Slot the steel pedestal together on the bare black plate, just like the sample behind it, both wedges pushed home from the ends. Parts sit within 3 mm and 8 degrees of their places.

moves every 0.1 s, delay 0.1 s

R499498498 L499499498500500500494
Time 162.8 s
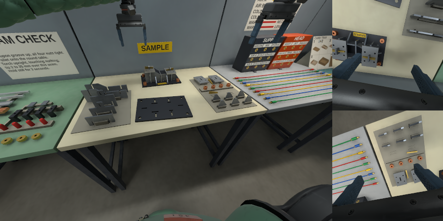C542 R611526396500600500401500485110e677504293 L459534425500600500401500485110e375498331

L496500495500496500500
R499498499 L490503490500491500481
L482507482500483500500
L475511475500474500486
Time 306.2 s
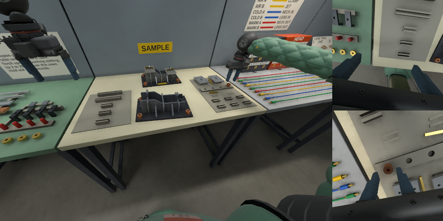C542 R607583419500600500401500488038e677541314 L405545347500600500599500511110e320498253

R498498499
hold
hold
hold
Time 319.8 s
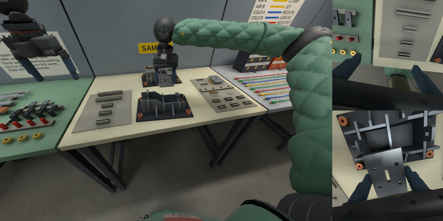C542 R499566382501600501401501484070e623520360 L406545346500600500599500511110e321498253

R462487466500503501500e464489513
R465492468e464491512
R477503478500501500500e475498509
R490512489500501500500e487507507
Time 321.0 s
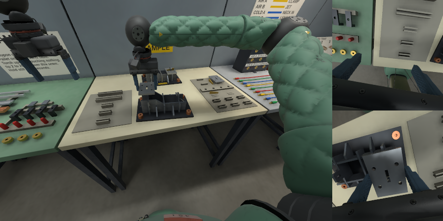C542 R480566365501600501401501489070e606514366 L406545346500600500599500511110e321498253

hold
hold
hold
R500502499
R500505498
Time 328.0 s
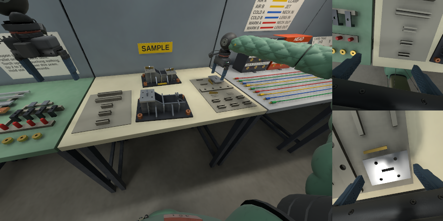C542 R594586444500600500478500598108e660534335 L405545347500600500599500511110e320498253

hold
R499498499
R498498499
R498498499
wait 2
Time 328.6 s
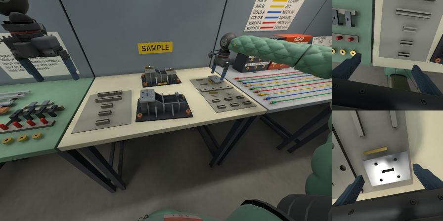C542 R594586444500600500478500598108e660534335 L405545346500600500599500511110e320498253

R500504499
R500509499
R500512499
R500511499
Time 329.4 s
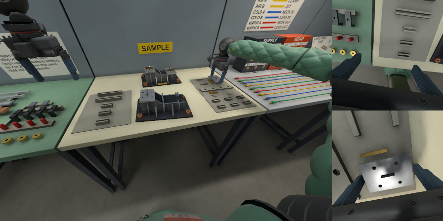C542 R594592444500600500478500598108e660536335 L405545346500600500599500511110e320498253

R500498499500500500460
R500498499500500500490
R500498499500500500490
R500498499500500500490
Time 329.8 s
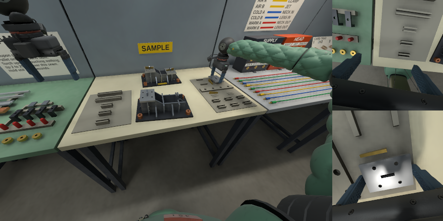C542 R594592444500600500478500598100e660536335 L405545346500600500599500511110e320498253

hold
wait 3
R497490496
R492482492
R480479481500501500500
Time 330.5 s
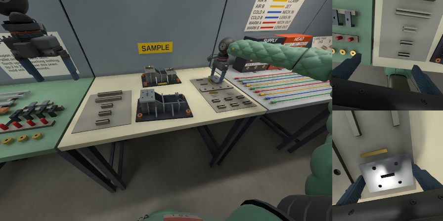C542 R594592444500600500478500598100e660536335 L405545346500600500599500511110e320498253

R468480469
R461483462500501500500e499494500
R461486462500502500500e497494502
R460487462e496494503
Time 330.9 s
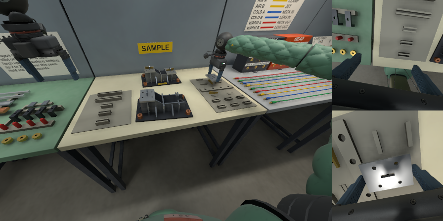C542 R582584432501600500480500598100e661534333 L405545346500600500599500511110e320498253

R460487462500501500500e494494505
R460486461500502500500e493493506
R461486461e491493508
R460486461499501501500e489492510
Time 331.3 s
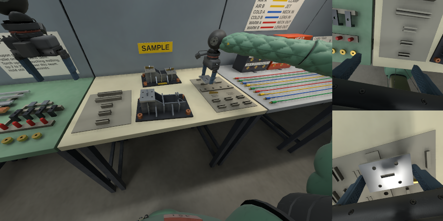C542 R566580417501600500482500598100e661530333 L405545346500600500599500511110e320498253

R460487461499502501500e488492511
R460487461e486490512
R461487462500502500500
R460486462
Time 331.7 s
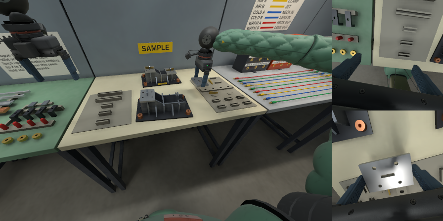C542 R549575400500600500484500599100e657527336 L405545347500600500599500511110e320498253

R459487461500501500500
R460487462500502500500e478487517
R462487462e477485516
R462488462499501501500e474486517
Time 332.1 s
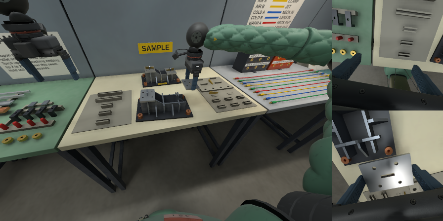C542 R532571385501600500487500599100e650521342 L405545347500600500599500511110e321498253

R463492464499501501500e473489518
R475501475500501500500e479496515
R488510487e489503510
R497509495e494506506
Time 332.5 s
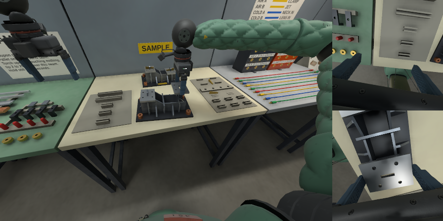C542 R518569371501600500489500599100e642516348 L405545347500600500599500511110e321498253

Re498504503
R501498499
hold
hold
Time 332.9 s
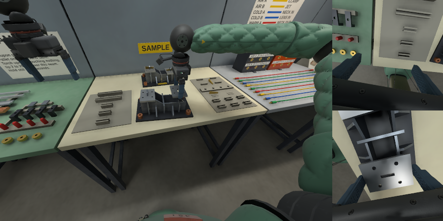C542 R517572370501600500489500599100e641517348 L406545347500600500599500511110e321498253

hold
R502498500
R503498500
hold
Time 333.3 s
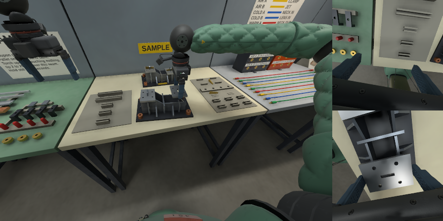C542 R517572370501600500489500599100e641517348 L405545347500600500599500511110e321498253

hold
hold
R500502498
R499506498
R501505499500501500500
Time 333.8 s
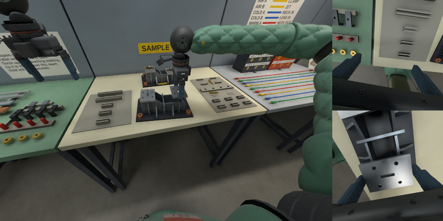C542 R517573370501600500489500599100e641518348 L405545347500600500599500511110e321498253

R503501500
R505500500
hold
R501502499
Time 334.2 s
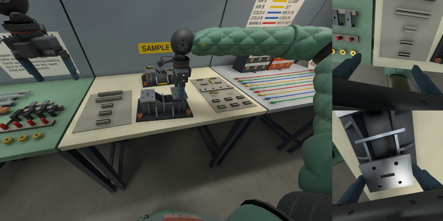C542 R518574370501600500490500599100e641519349 L405545347500600500599500511110e321498253

R499503499500500500500
hold
hold
hold
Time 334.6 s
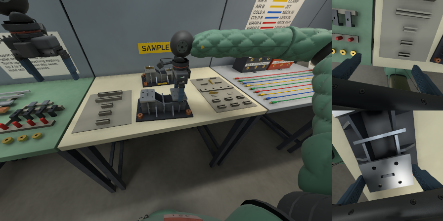C542 R517576370501600500489500599100e641520349 L405545347500600500599500511110e321498253

hold
R500505499
R500512499e497506504
R501513499e499506503
R501508499e500504502
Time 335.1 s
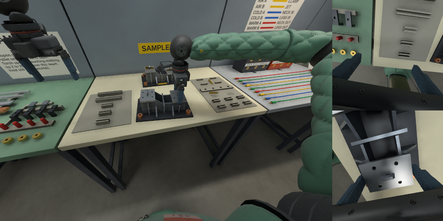C542 R517579370501600500489500599100e641521349 L405545347500600500599500511110e321498253

R501503499
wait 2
R501499499
R501500499500500500510
R501500499500500500508
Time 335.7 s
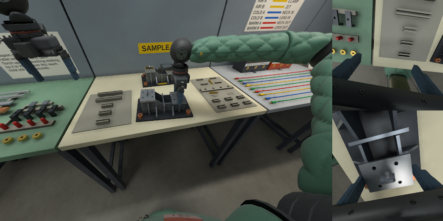C542 R517581370501600500489500599100e641521349 L405545347500600500599500511110e321498253

hold
hold
hold
hold
R501490499
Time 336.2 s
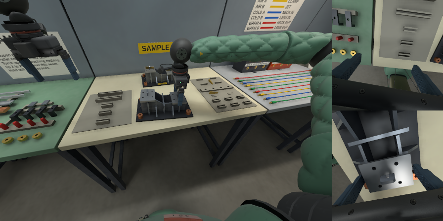C542 R517582370501600500490500599108e641521350 L405545347500600500599500511110e321498253

R501479499
R502465500
R506457501500500500484
R521465510e512492488
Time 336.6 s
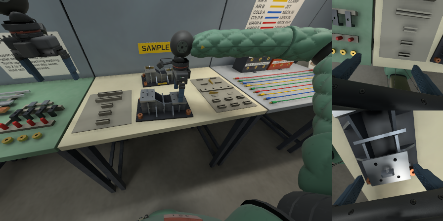C542 R517574370501600500489500599108e641518348 L405545347500600500599500511110e321498253

R536483519500500500471e522503483
R545499524e528514481
R546509525500500500485e527519482
R546514524500500500500e526519481
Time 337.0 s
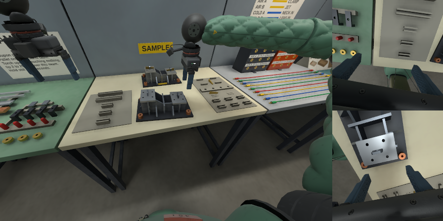C542 R530565377500600500489500599078e650518341 L406545347500600500599500511110e321498254

R544514523500500500484e523517482
R544514523e522516482
R544514523500501500485
R544514524
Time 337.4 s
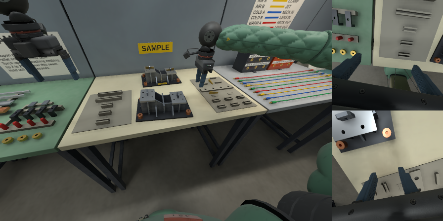C542 R549572388500600499489501599047e661526332 L405545347500600500599500511110e320498253

R544515524501500500488
R541519522
R535522519e508510491
R521523511
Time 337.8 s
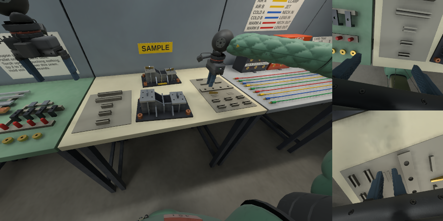C542 R567579398499600500490500599020e669533324 L405545347500600500599500511110e320498253

R508520504
R501512499
hold
R499498499
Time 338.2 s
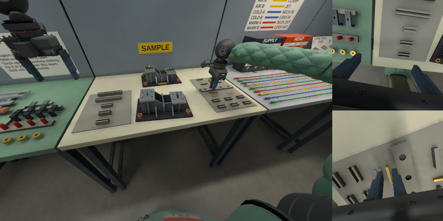C542 R573588401500600500490500599020e671535322 L405545347500600500599500511110e320498253

hold
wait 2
R499498499
hold
R499498499
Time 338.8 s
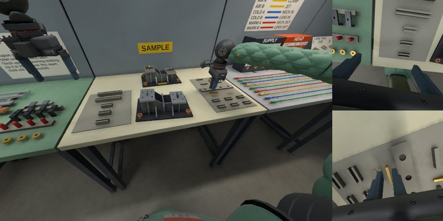C542 R572588401500600500490500599020e671535322 L405545347500600500599500511110e320498253

R499498499
hold
hold
R500505499
R500512499
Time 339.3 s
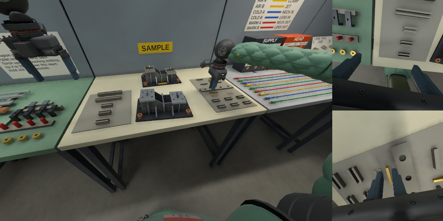C542 R572587401500600500490500599020e671535322 L405545347500600500599500511110e320498253

R500515499
R500513498500501500500
R500508498
hold
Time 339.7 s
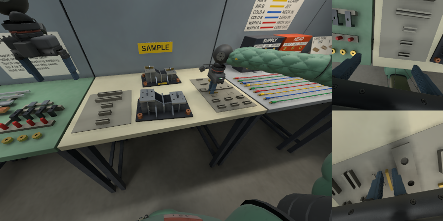C542 R572593401500600500490500600020e671537322 L405545347500600500599500511110e320498253

hold
R500499499500500500481
hold
hold
hold
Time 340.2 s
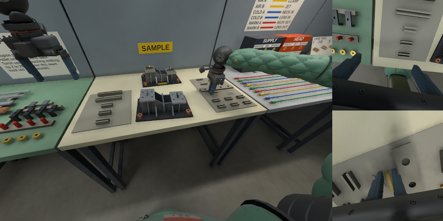C542 R572594401500600500491500600010e671538322 L405545347500600500599500511110e320498253

hold
hold
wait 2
R499489499
R495479498
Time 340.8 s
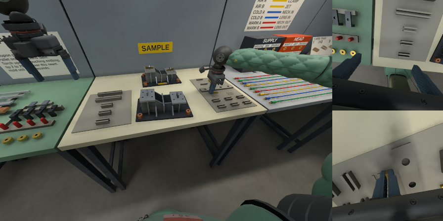C542 R572594401500600500491500600005e671538322 L405545347500600500599500511110e320498253

R481473493500501500500
R466474488500502500500e481484521
R456477485500503499500
R451480484500503500500 L499499499
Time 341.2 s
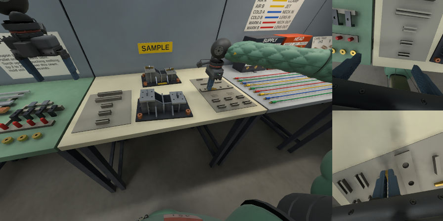C542 R565585399500600500492500600005e668533326 L405545347500600500599500511110e320498253

R450483483500504500500
R451483483500504500500e469484529
R451483483500503500500e468482528
R451482483500503501500e466482527
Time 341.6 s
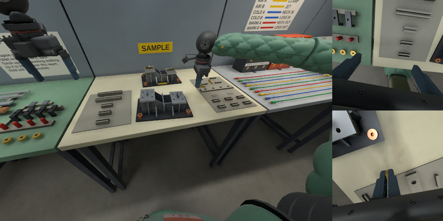C542 R544578392501600500498500600005e657527337 L405545347500600500599500511110e321498253

R451482483500504501500
R451482484500504500500
R451483484500503500500
R451483483500503501500e459484524
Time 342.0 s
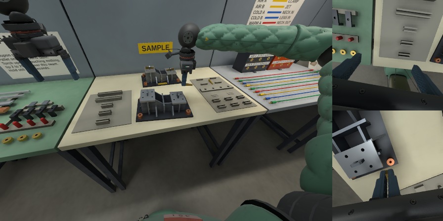C542 R523571385501600500503500600005e643519347 L405545347500600500599500511110e321498253

R452483483500503501500e459482521
R451482483500504501500e455483521
R453483483500504500500e454486520
R452482483500503500500e453485518
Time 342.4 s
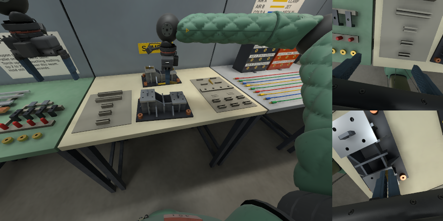C542 R502564379500600500508500600005e626511356 L405545347500600500599500511110e321498253

R452483484500503501500e453485516
R451484483500504501500e452485514
R452489483500504500500
R455498484500503500500
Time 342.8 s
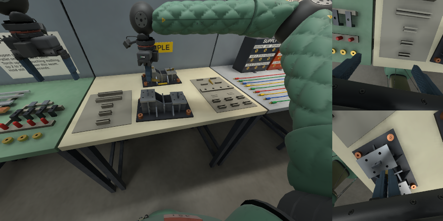C542 R480557372500600500513500599005e606503362 L406545347500600500599500511110e321498253

R467517489500502501500
R483535493
R496537497e491518509
R501527498
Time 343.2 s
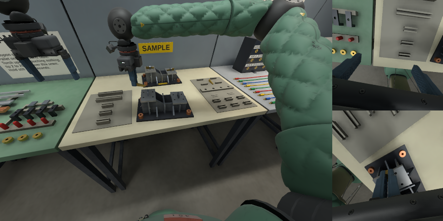C542 R466564367500600499517500599005e593504367 L406545347500600500599500511110e322498254

R501512499
hold
R501499499
hold
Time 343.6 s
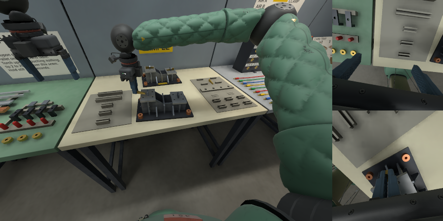C542 R466571367500600499517501599005e591506368 L406545346500600500599500511110e321498253

hold
hold
R502498499
R503498499
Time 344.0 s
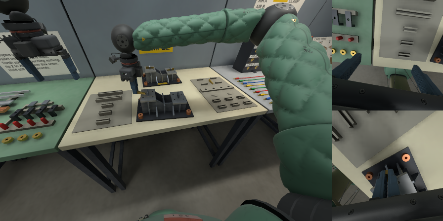C542 R466572367500600499517501599005e592507368 L406545347500600500599500511110e321498253

hold
hold
hold
R504499499
R507499500501501499500
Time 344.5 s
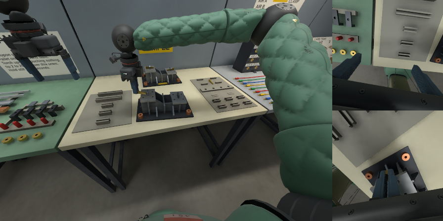C542 R466572367500600499517501599005e592507368 L406545347500600500599500511110e321498253

R507499501
R503499501500499500500
R502499498500492500500
R502499494500485500500
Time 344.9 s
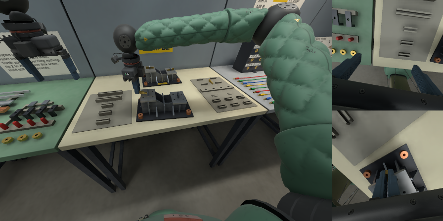C542 R468572367501600500517500599005e594507368 L406545347500600500599500511110e321498253

R503499491500482500500
R503499491500483500500
R503499494500489500500
hold
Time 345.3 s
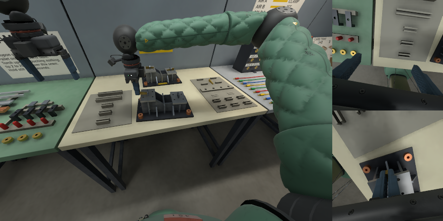C542 R469572365501600501493500600005e594509368 L406545347500600500599500511110e321498253

hold
R501498499500500500500
hold
R502498499
R507499499
R513500500
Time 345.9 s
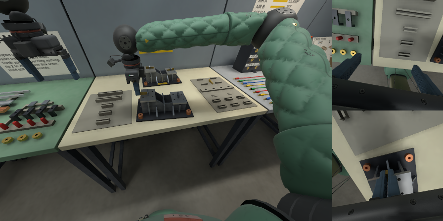C542 R469572364501600500489500599005e595509368 L406545346500600500599500511110e321498253

R517500501
R516499501e512503498
R512499500e508501498
R507499499
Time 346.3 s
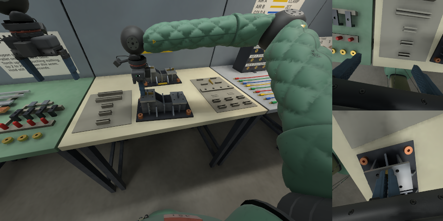C542 R475572365501600500490500599005e600510367 L406545346500600500599500511110e321498253

hold
hold
R501499499
R500499499
hold
